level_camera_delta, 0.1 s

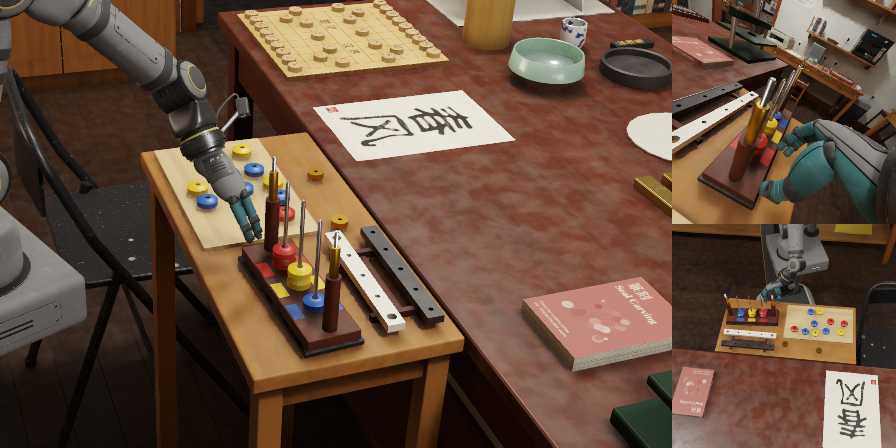R -74 859 1368, 31 94 11, 34 0 -94, 44, tips 13 11 104, 20 67 105, 6 68 105. Base. Camera 944, 3 53 85, 100 -6 0

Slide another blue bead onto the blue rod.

R482505563500505500500t500500500i500501499m500500500 B500500500
